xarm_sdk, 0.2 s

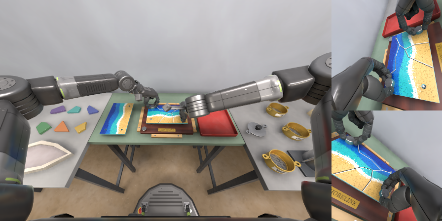R 448 -91 65, -1 -1 -100, 100 -1 -1, 17, tips 16 30 124, 24 61 126, 6 62 125, -10 40 59, -21 40 53. L 534 79 67, 0 0 -100, -53 85 0, 17, tips 15 -31 124, 24 -63 125, 6 -63 125, -10 -41 58, -21 -40 52. Base. Head 0 46. Camera 91 1 526, 66 0 -75, 0 -100 0
right.set_servo_cartesian([447.9, -90.7, 64.9, -179.5, 0.3, 89.4])
right.set_gripper_position(147)
right.move_thumb(15.9, 30.3, 124.1)
right.move_index(24.3, 61.3, 125.6)
right.move_middle(6.0, 62.5, 124.7)
right.move_ring(-9.5, 39.7, 58.5)
right.move_little(-21.1, 39.8, 52.8)
left.set_servo_cartesian([533.7, 78.9, 66.5, 179.8, 0.1, -148.2])
left.set_gripper_position(150)
left.move_thumb(15.2, -30.9, 124.2)
left.move_index(24.1, -62.7, 125.1)
left.move_middle(6.1, -62.9, 125.2)
left.move_ring(-9.8, -40.5, 57.9)
left.move_little(-21.3, -40.1, 52.4)
base.move(0.0, 0.0, 0.0)
head.move(0.0, 46.2)

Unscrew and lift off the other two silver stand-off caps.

right.set_servo_cartesian([448.0, -91.3, 65.3, -179.7, 0.1, 106.6])
right.set_gripper_position(16)
right.move_thumb(16.0, 47.0, 119.0)
right.move_index(22.2, 51.9, 122.5)
right.move_middle(5.9, 55.4, 121.7)
right.move_ring(-9.6, 40.3, 57.4)
right.move_little(-20.9, 40.3, 51.8)
left.set_servo_cartesian([533.8, 79.0, 66.8, 179.8, 0.1, -130.7])
left.set_gripper_position(17)
left.move_thumb(17.1, -47.1, 119.4)
left.move_index(22.9, -54.6, 122.7)
left.move_middle(5.5, -54.7, 121.3)
left.move_ring(-9.8, -41.4, 56.7)
left.move_little(-21.0, -40.4, 51.9)
base.move(-0.1, -0.1, 0.0)
